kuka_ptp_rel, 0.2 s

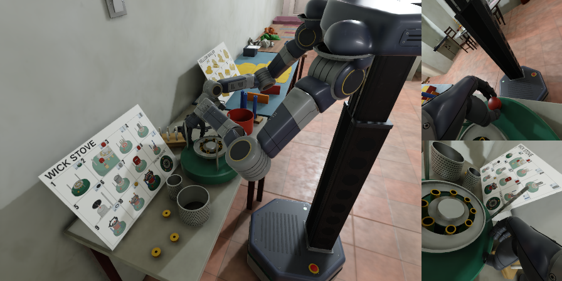R joints 27 41 -71 79 44 -56 -9, 527 -11 69, 1 2 -100, 66 75 2, 39, tips 16 21 124, 21 74 125, 4 75 125, -12 75 122, -28 77 109. L joints 34 56 -92 85 92 -93 -101, 331 78 85, 0 0 -100, 90 43 0, 25, tips 16 -27 124, 24 -67 126, 7 -66 125, -10 -43 56, -22 -42 51. Torso joints 631. Base. Camera 265 827 700, 18 -78 -59, -98 -20 -4

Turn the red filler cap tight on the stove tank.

R: GRIP(40.8)
L: PTP_REL {A1 -1.46, A2 0.47, A3 0.08, A4 -0.92, A5 0.31, A6 -1.17, A7 -2.20}
L: GRIP(8.9)
L: SET_thumb({thumb_x -0.1, thumb_y -10.0, thumb_z -4.0})
L: SET_index({index_x -0.2, index_y 5.4, index_z -2.3})
L: SET_middle({middle_x -0.8, middle_y 3.1, middle_z -1.5})
